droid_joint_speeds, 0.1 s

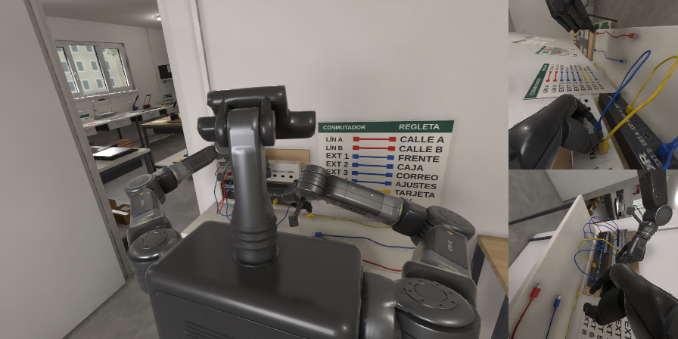R joints 84 17 -67 119 42 -89 6, 462 41 1024, 60 -22 -77, 34 94 0, 9, tips 16 30 124, 16 63 125, 6 44 74, -10 41 66, -21 39 60. L joints 97 53 -81 79 117 -51 -91, 643 244 1049, 71 -7 -71, 8 100 -2, 4, tips 18 -35 124, 16 -62 126, 6 -45 62, -10 -43 56, -22 -42 51. Torso joints 248. Base. Camera -254 -143 1456, 84 41 -36, 40 -91 -10

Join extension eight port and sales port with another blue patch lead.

[0.00, 0.00, 0.00, 0.00, 0.00, 0.00, 0.00, 0.91, 0.000, 0.000, 0.000, 0.000, 0.000, 0.000, 0.000, 0.000, 0.000, 0.000, 0.000, 0.000, 0.000, 0.000, 0.000, 0.00, 0.00, 0.00, 0.00, 0.00, 0.00, 0.00, 0.94, 0.000, 0.000, 0.000, 0.000, 0.000, 0.000, 0.000, 0.000, 0.000, 0.000, 0.000, 0.000, 0.000, 0.000, 0.000, 0.000, 0.000, 0.000, 0.00]
